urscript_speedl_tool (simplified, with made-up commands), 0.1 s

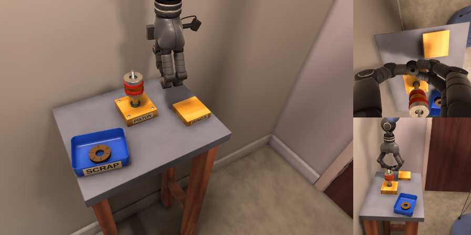R -7 395 552, 0 100 0, 35 0 -94, 19, tips 0 -22 158, 15 19 160, -15 19 160. Camera 476, 4 70 71, 100 -5 0

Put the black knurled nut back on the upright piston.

speedl(in_tool([-0.082, -0.002, -0.087, 0.00, 0.00, -1.98]), a=5)
rq_move(249)
set_thumb([0.000, 0.000, 0.000])
set_index([0.000, 0.000, 0.000])
set_middle([0.000, 0.000, 0.000])
